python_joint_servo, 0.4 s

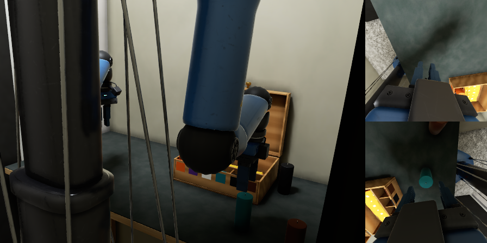R joints -4 -20 120 0 -100 93, 312 -199 150, 0 1 -100, -100 -2 0, 63. L joints 29 -5 117 0 -112 38, 354 366 203, 0 0 -100, 92 -39 0, 18. Torso joints 844. Base. Camera -446 -421 527, 84 47 -27, 50 -86 4
right.servo_j([-0.062, -0.342, 2.088, 0.007, -1.743, 1.615])
right.gripper.move(0.063)
left.servo_j([0.505, -0.093, 2.040, 0.004, -1.947, 0.669])
left.gripper.move(0.018)
torso.move(0.844)
base.move(0.000, 0.000, 0.000)

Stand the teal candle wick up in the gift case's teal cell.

right.servo_j([-0.065, -0.340, 2.061, 0.002, -1.722, 1.617])
